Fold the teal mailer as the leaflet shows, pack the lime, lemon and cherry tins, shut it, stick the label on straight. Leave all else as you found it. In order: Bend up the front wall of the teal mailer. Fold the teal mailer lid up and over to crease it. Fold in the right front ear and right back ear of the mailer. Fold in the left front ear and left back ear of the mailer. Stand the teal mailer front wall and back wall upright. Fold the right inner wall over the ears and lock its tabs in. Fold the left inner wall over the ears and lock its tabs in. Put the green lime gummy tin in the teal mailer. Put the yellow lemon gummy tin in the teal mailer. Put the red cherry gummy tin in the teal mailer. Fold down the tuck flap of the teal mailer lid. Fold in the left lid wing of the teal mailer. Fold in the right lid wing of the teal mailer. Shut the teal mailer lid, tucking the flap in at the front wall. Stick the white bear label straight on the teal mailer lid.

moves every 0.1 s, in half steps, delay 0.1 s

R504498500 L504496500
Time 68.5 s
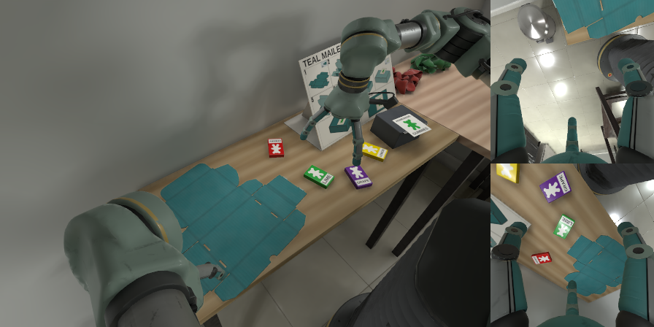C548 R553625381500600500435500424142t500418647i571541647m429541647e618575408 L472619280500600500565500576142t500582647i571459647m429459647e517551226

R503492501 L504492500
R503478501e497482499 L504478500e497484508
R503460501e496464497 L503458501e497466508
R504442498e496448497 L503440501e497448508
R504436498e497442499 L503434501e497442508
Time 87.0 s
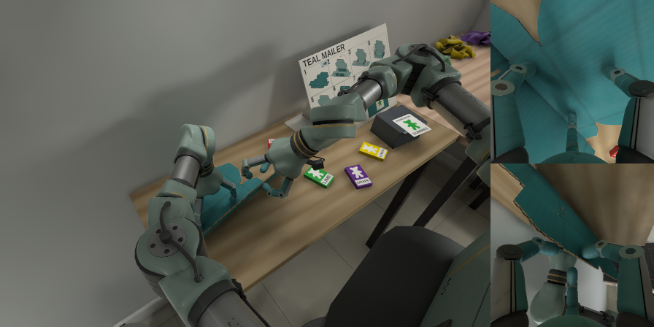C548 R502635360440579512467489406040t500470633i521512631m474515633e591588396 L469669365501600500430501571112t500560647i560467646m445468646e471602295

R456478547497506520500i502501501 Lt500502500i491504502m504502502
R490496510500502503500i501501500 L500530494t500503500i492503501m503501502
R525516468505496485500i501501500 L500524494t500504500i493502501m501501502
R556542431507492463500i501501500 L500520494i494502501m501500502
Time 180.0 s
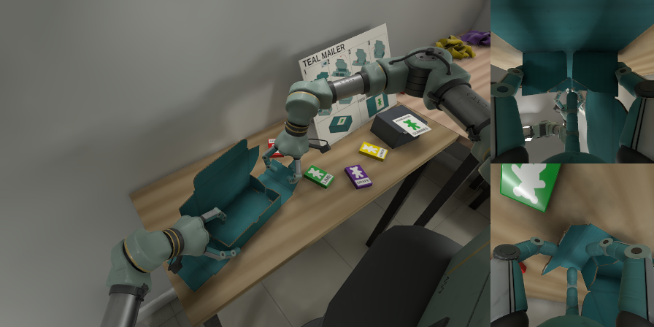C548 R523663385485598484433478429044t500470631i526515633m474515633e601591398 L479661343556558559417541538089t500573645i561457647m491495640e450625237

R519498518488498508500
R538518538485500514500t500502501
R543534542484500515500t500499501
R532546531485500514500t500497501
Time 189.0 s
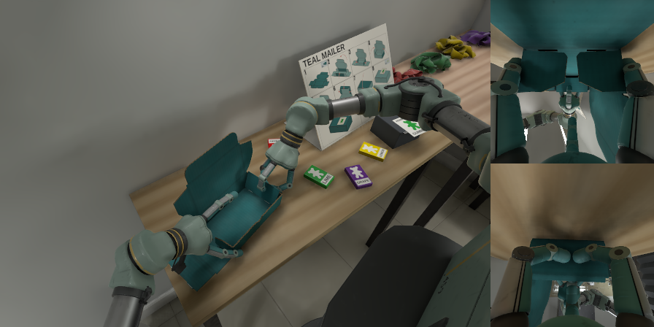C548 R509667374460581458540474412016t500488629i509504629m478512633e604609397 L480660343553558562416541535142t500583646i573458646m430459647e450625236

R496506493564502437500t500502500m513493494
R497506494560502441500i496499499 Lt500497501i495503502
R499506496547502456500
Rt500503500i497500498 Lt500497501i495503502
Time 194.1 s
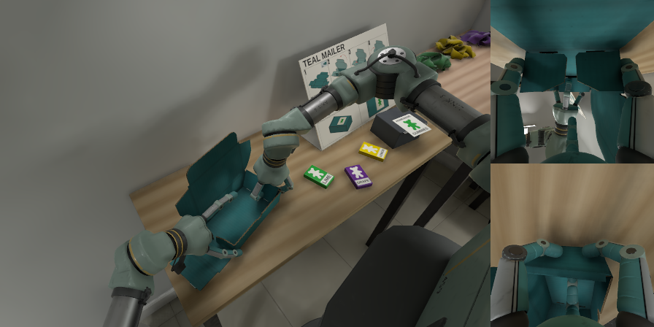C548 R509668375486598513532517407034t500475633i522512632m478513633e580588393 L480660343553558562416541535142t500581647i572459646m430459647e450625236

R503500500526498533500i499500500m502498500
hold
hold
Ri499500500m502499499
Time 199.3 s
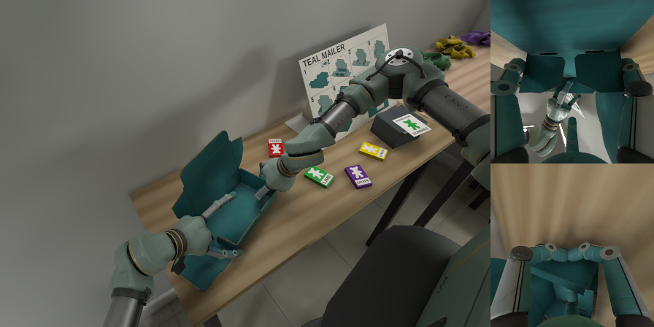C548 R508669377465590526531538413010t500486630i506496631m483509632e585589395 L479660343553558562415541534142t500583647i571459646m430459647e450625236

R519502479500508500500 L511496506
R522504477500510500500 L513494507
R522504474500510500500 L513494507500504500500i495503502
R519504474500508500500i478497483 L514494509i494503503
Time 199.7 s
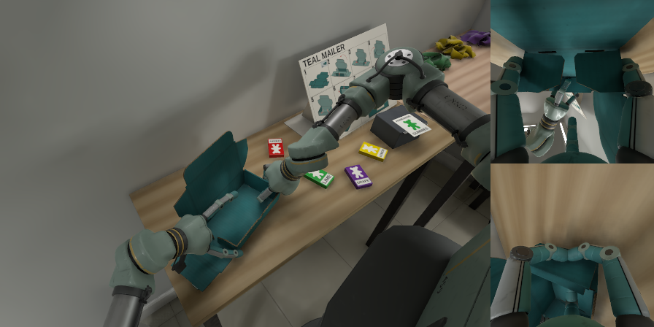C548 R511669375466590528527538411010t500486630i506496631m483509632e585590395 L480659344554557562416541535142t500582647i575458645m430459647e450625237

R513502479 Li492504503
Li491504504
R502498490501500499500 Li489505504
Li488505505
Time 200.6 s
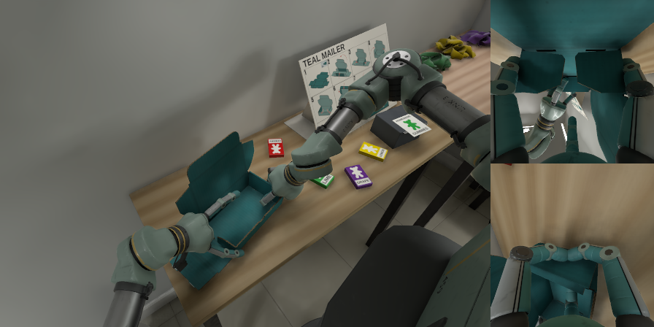C548 R513670373468590530523538410010t500486630i505496631m482508632e584590394 L481659344555558560416541536142t500583646i575458645m432460647e450625238

Ri478498484 Lt500486504i478511507m514508504
hold
Li480512507m507504502
L508496506
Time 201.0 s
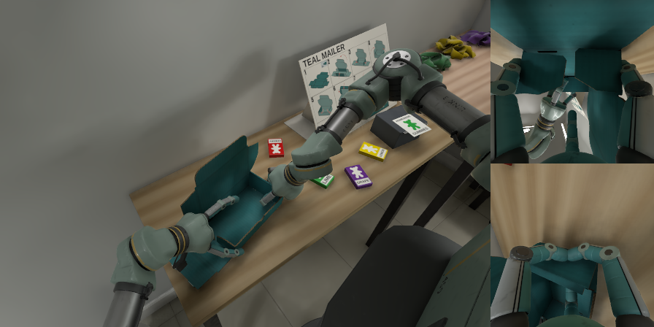C548 R513670373468590530523538410011t500486630i505496631m482508632e584590394 L481659344554558560416541536133t500577648i571459646m445468651e450625238

R499498493i478499484 L508496506501500499500
hold
Lt500492502i484512506
Lt500493502i486511506m498499500
Lt500495502i488510505m496498499
Lt500496502i490508505m494497499
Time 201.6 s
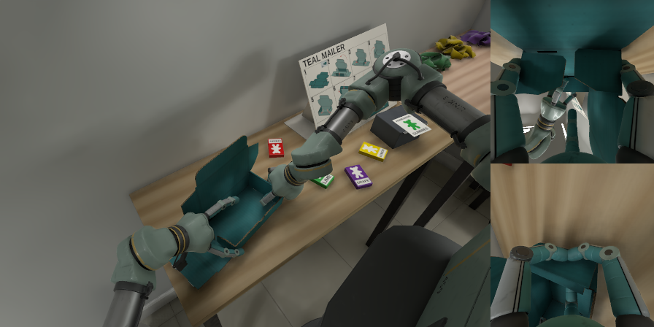C548 R514670373468590530523538410010t500486630i505496631m482508632e584590394 L481659344555558560416541537133t500578648i572459646m446468652e450625238

Rm521487480 Lt500497502i490507505m494497499
Lt500494502i488507505m498499499
Rt500509494i484497488m516489486 Lt500489503i482510506m506503501
R499498493t500503498i494500497m506496496 Lt500488503i481511506
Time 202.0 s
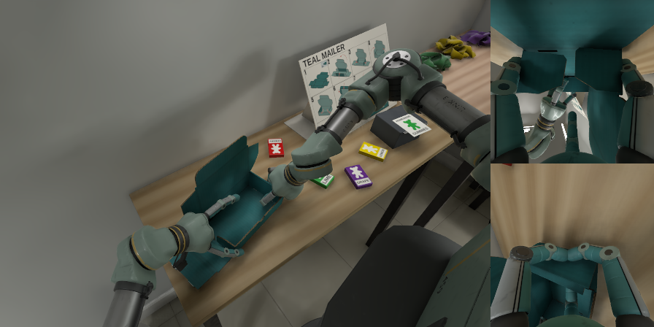C548 R514670373468590530523538410010t500486630i505496631m482508632e584590394 L481659344555558560416541536138t500580647i573459646m441466651e450625238

R499498496t500499500i501500500m499500500 Lm505503501
Rt500498500i502501500m498501500
Rt500497500i502502500m498503500
Rt500497500i503503500m497503500 Lt500491503i485512506
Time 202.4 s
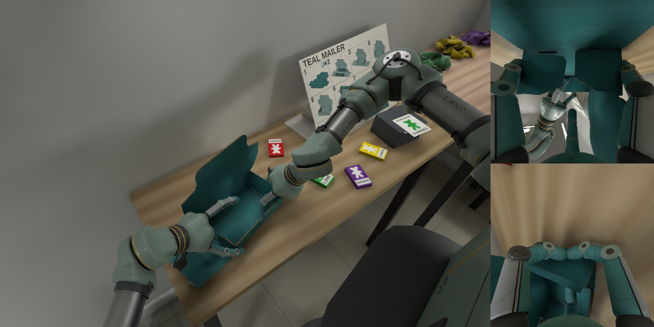C548 R514670373468590530523538410016t500483631i508496632m480508632e584590394 L481659344555558560416541537129t500577648i569460647m447469652e450625238

Rt500495500i512511500m496505500 L506496503t500494502i491508504m498499500
Rt500495501i515513500m497505500 Lt500496502i495506503m494497499
Rt500496501i513513499m498504500 Lt500497501i498506501m492496498
Rt500497501i508511500 Li499505501m493496498
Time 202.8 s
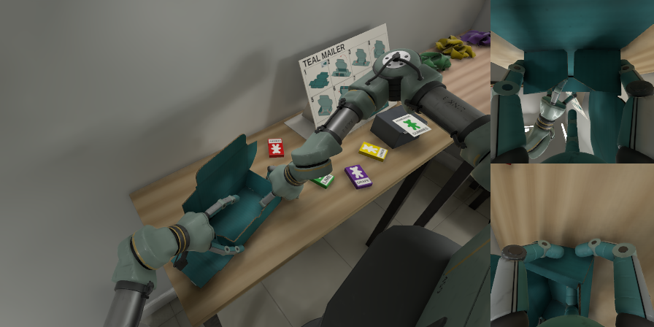C548 R513670373468590529524538410029t500477632i518503632m476513632e584590394 L481659345555558560416541536131t500578648i567461648m445468652e450625238

Rt500504499i494503499m503499498 Lt499494502i497506502m498498500
R500498497t500511496i484494495m511494495 Lt499495502i497506502m500499500
Rt500516492i477488488m518489489 Lt499494502
Rt500517490i477487485m520488487 Lt499490503i490508504m505503501
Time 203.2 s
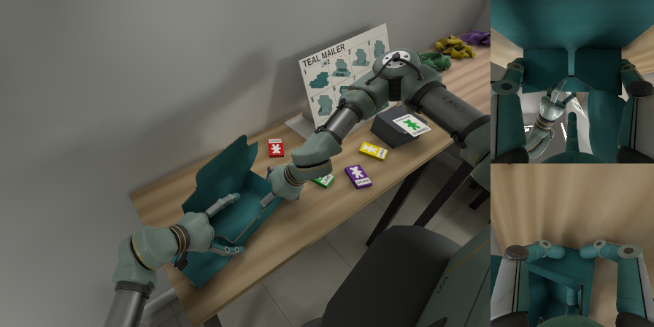C548 R513670373468590530524538410024t500481631i516508630m480512630e584590394 L481659345555558561416541536137t500579648i570462647m440465651e450625238

Rt500512493i485493490m513491491 Lt499489503i488507504m506504501
Rt500507498i494501500m509493496 Lt499489503i486507504m506504501
Rt500505499i497503503 Lt499490503i486508505
R499494501501494501500t500510494i488497492m514489489 Lt499491503
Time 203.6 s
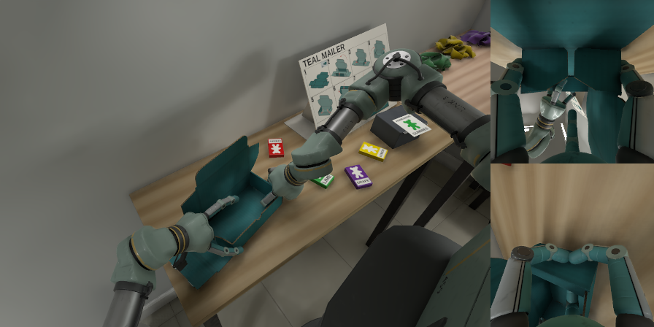C548 R514670373468590530523538410009t500488629i507500626m484510629e584590394 L481659344555558560416541536130t500577648i569462647m446469652e450625238

R500494511501490501500t500511492i486496488m515489487 Lt499492502i490509504m499500500
R497492517t500515491i482494486m518487486 Lt499493502i491509503m498499500
R494490517500494500500i483495488 Lt499493502i493509503
R493490510i483494487m518487486 Lt499495502i496507502m496497499
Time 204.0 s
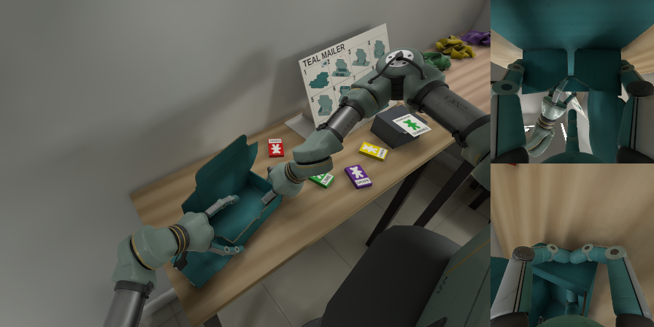C548 R513670375467590529526538411006t500490629i506500628m485509630e586590395 L481659345554558561416541536130t500578648i568461648m445469652e450625238

R491490505t500514491i482493484m519486484 Lt499496502i498505502m494496499
R493492501i482492484m520486484 Lt499496501i499504501m494496498
Rt500514490 Lt499492503i499505501m497499499
R497496497 Lt499487504i495508502m505503501
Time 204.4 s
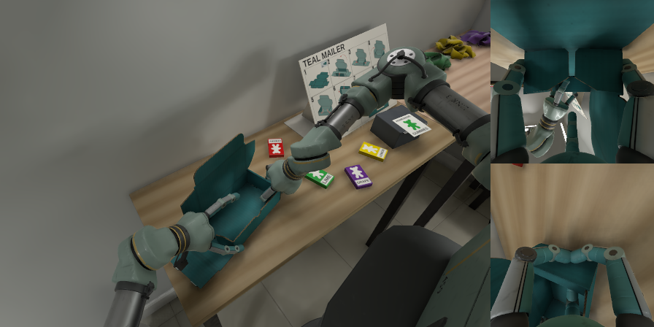C548 R512669376467590528527538411005t500491630i506501629m485509631e586590395 L481659345554558561416541536136t500580647i568462648m439465650e450625238

Lt499485504i493509503m508505502
Lt499486504i493510503
Lt499488504
Lt498489503
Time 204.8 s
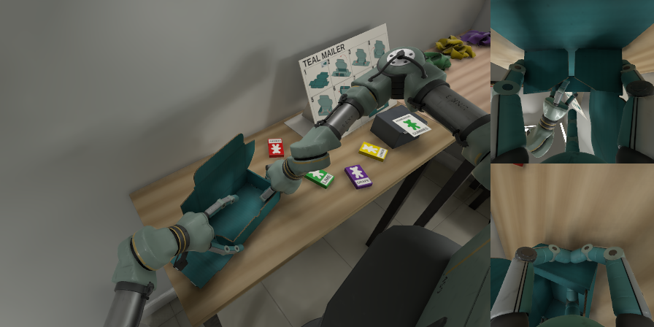C548 R512669376467590528527538412005t500491630i506501629m486509632e586590395 L481659345554558561416541535129t500578648i567462648m446469652e450625238

Lt498489503i494510502
Lt498489503
Lt498490503i495509502m498499499
Lt499493502i497506502m497498499
R497500497 Lt499497501i499502501m499499500
R497502497t500514489m519485483 Lt500501500i501500500m501500501
R500504497 L503498500501496499500t500501500i501500500m500500501
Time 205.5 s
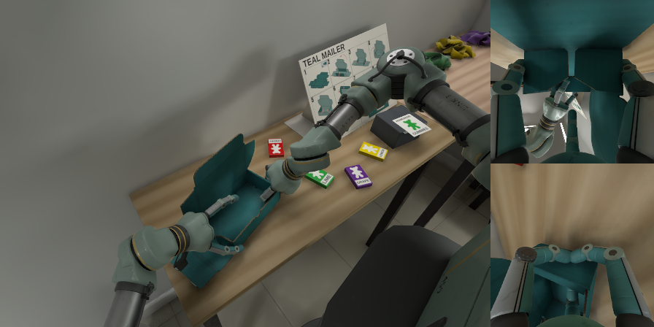C548 R512669376467590528527538412005t500491630i506501630m486509632e586590395 L481659345554558561416541535132t500580647i568461648m445468652e450625238

R500504497 L497500500501490499500t500501501
R501504499 L489500491500488500500t500500501
L481502480i498501501
L470498462497496503500
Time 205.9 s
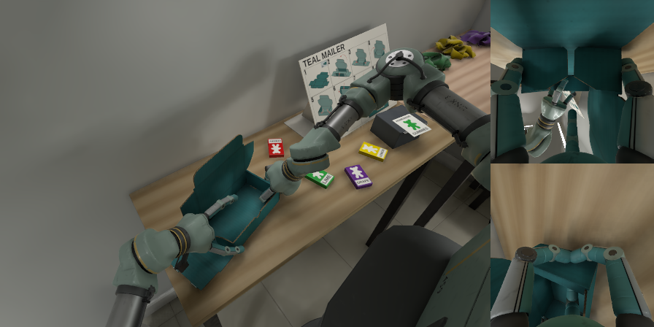C548 R512670375466590528527538412005t500491630i506501629m486509632e586590395 L480659345552557563415541532136t500583647i571460647m445468652e450626237

L460494449494498505500i498501501
L454476442486500511500
L456458442478500518500t500501500i500499500m495497499
L469458458478500518500i502498499m490494497
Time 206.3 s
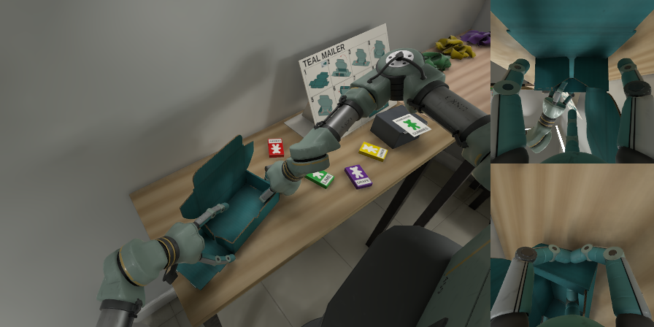C548 R512670375466590528527538412005t500491630i506501629m486509632e586590395 L474658337549562562413540529134t500582647i568461648m445468652e449623231

L482470475m488493496
L495486489t500499499m490495496
Lm494497497
Lm496498498
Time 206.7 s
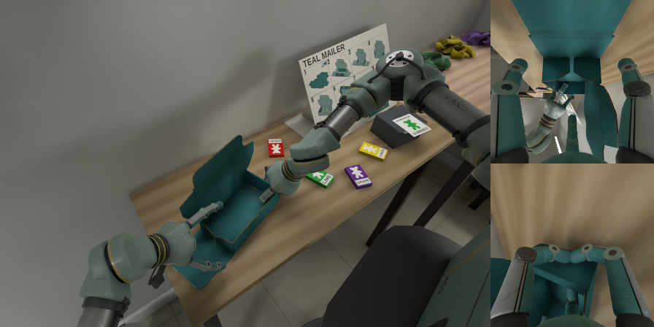C548 R512670375466590528527538412005t500491630i506501629m486509632e586590395 L471654333544569557410536526142t500582647i570460647m432461648e446615229

hold
L503496500t500496500i498501499m501501499
L507486496496500504500t500487500i491505499m509505499
L514472492490500510500t500487500i490505499m509505499
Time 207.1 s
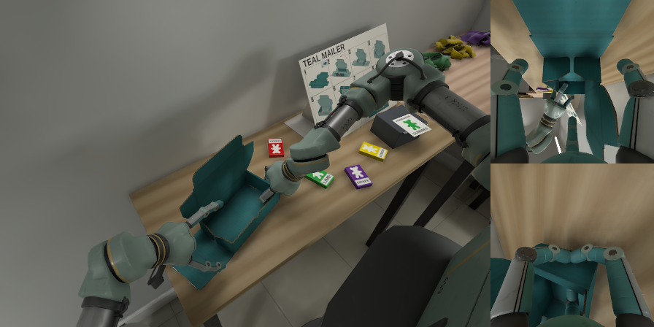C548 R512670375466590528527538412005t500491630i506501629m486509632e586590395 L471654333544570556410536526142t500579647i568461647m432461647e446615229

L522460488483500514500t500490500i490506500m509505500
L526454487480500516500t500494500i490506500m510506500
L529456490478496512500t500496500i489506500m510506500
L529462492479488509500t500496500i490506500m510505500
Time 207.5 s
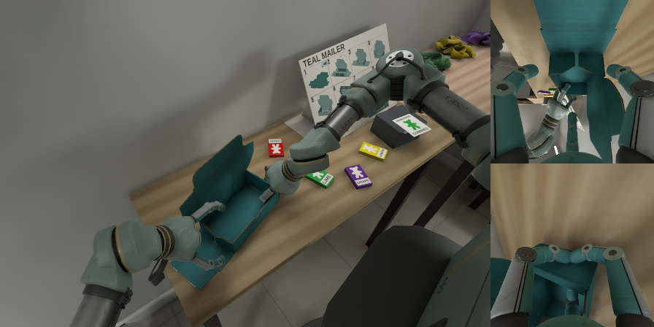C548 R512670375466590528527538412005t500491630i506501629m486509632e586590395 L473649331540577550408532523112t500565647i554469647m445468647e445610231

L531470498479480504500t500494500i490506500m510506500
L531476504480474499500t500492500i489506500m510506500
L531484509483468497500t500491500i490506498m510506499
L528490512485464492500t500491500i490506493m510506495
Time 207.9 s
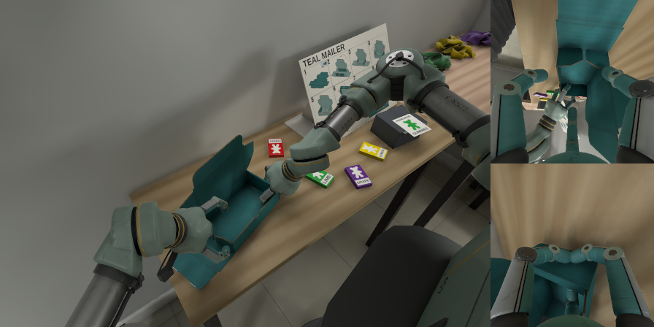C548 R512670375466590528527538412005t500491630i506501629m486509632e586590395 L477645331534583545406532513091t500559647i543475647m455475647e444604235

L528494515488462490500t500492500i489506489m510506491
L528496515488462490500t500492500i489506489m511506488
L529498519488462490500t500488494i490506493m510505491
L529498522488464490500t500488490i491505497m509505495
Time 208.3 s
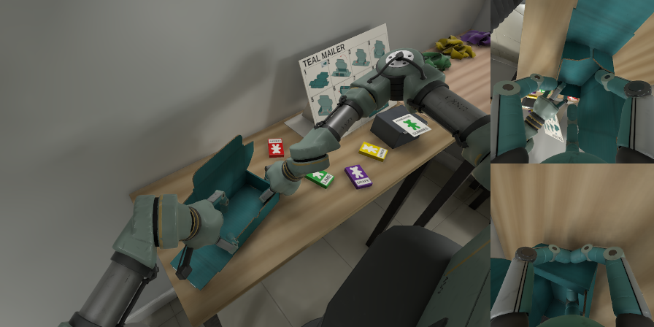C548 R512670375466590528527538412005t500491630i506501629m486509632e586590395 L482644333528585545408536489058t500546646i527484635m471484636e444603239

L530500529492470491500t500488488i491505499m509505498
L529502533493476493500t500489491i489507499m511507499
L526506539496484496500t500491496i489506500m511506500
L526508542t500494499i494504500m510506500
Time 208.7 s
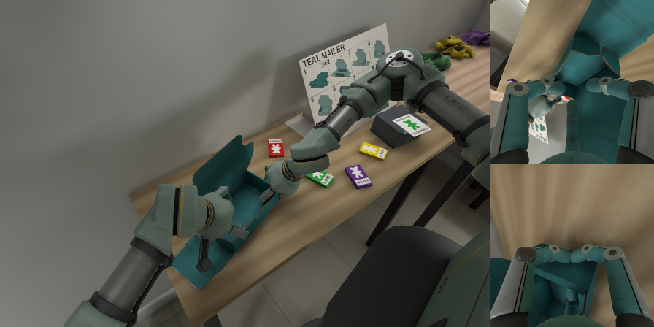C548 R512670375466590528527538412005t500491630i506501629m486509632e586590395 L486645338525586545412540472029t500529633i516491633m483490633e445604246

L524508543t500495500i495503500m505503500
L523508545500498500500t500496500m504502500
R503502500500500500500 L521508543t500491500
L520508544t500489499i499500499m501500499
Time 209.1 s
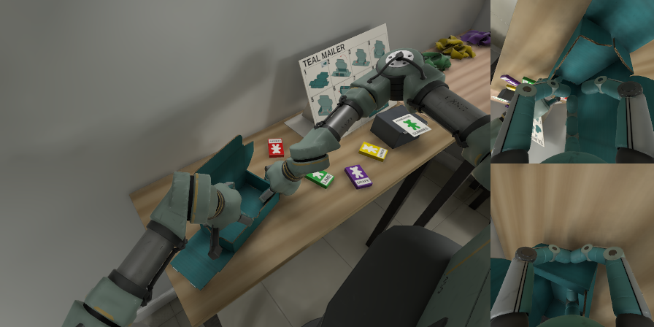C548 R512670375466590528527538412005t500491630i506501629m486509632e586590395 L489646344524586545414540469015t500523633i510495633m490494633e447605253

L520508544t500495497i494503496m506504496
L521508546t500498500i499500500m500501500
L521508543t500496501i501500501m499500501
L520508542t500496501
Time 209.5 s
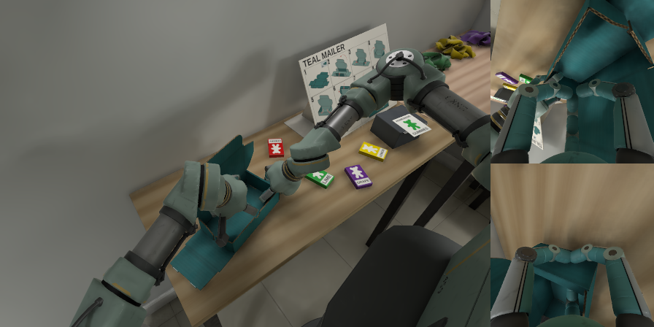C548 R512670375466590528527538412005t500491630i506501629m486509632e586590395 L492648352524586545414540469006t500515632i507496632m492496632e449606261

L516506532t500499499i499501499m502500499
Lt500498500i501500500m500499500
hold
hold
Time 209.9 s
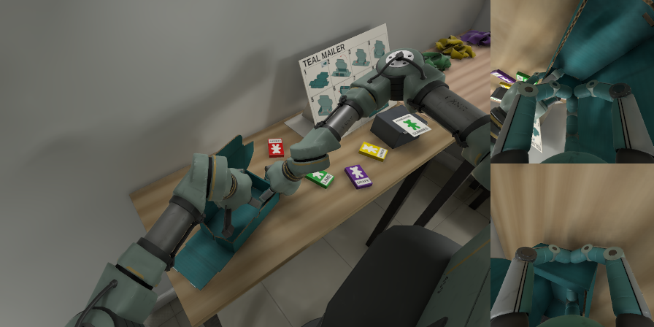C548 R512670375466590528527538412005t500491630i506501629m486509632e586590395 L494649356524586545414540469004t500512632i508496632m492495632e452607266

Li500499500
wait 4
L500496497
hold
hold
L512508536500498500500e516500534
L522520573
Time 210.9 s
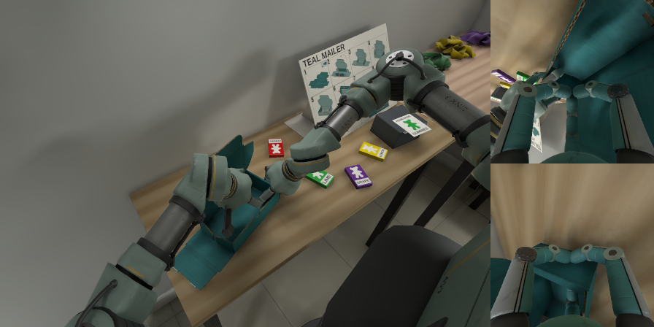C548 R512670375466590528527538412005t500491630i506501629m486509632e586590395 L494649357524586545414540469004t500510633i509495632m492495632e452607266

L528530603
L528534606
L524530590
L522524570
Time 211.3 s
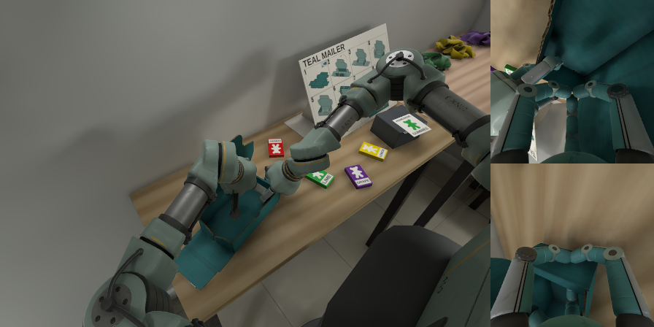C548 R512670375466590528528538412005t500491630i506501629m486509632e586591395 L498654371524586545414540469004t500510633i509495632m492495632e458608277

L521518549
L519514532
L515516519
L508518509
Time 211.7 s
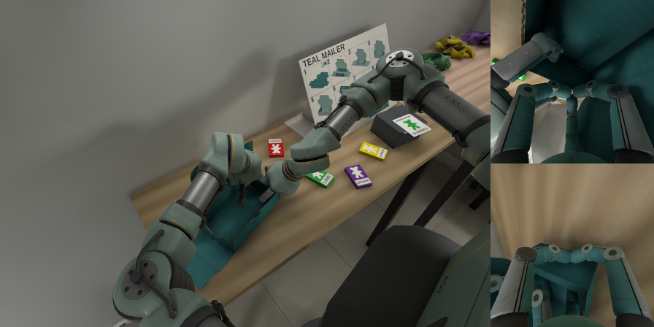C548 R512670375466590528527538412005t500491630i506501629m486509632e586590395 L501657379524586545414540468004t500510633i509495632m492495632e464610286

L506524503
L501526499
L499524499i501500501
L499526499i502500503
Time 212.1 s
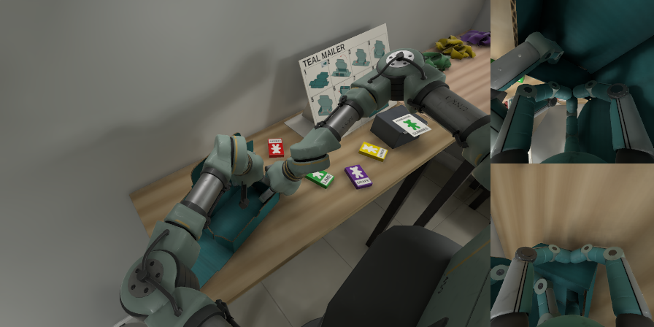C548 R512670376466590528527538412005t500491630i506501629m486509632e586591395 L502659380524586545414540469004t500510633i507495630m491495632e465611287

hold
Li503501504m500501502
Li505501505m500502502
Li505501506m500502503
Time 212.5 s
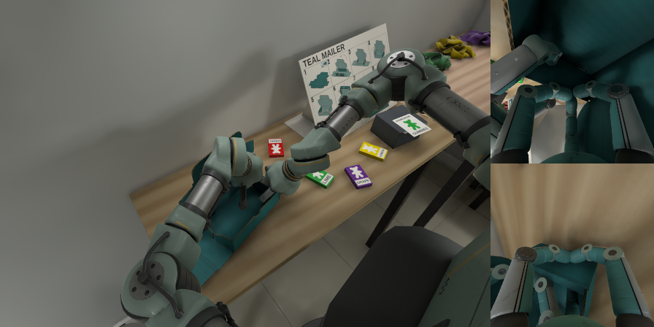C548 R512670376466590528527538412005t500491630i506500630m486509632e586591395 L502660380524586546414541469003t500510633i506495629m491494631e465612287

Li506501506
Li507501507m499502504
R500498500 Li508501507
hold
